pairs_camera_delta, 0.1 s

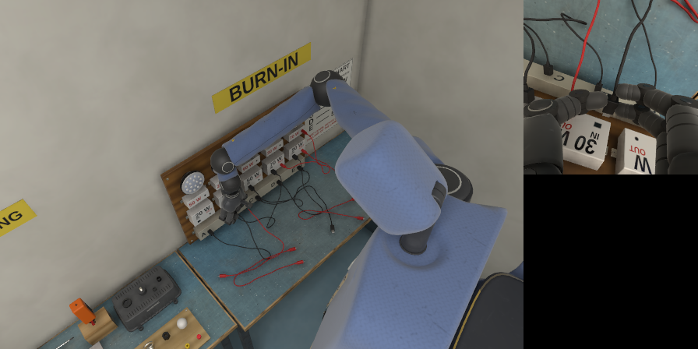R -109 159 1581, 2 51 86, -54 73 -42, 9, tips 0 -16 159, 15 15 158, -15 16 161. Base. Camera 1424, -8 -68 -73

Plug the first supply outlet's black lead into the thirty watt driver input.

position x=-10 y=-7 z=+15 rotation rx=+0.5 ry=+0.1 rz=+0.2 grip=-9 thumb thumb_x=+0 thumb_y=+14 thumb_z=-9 index index_x=+0 index_y=-6 index_z=-3 middle middle_x=+0 middle_y=-16 middle_z=-8 | base forward=+0 left=+0 turn_left=+0.0
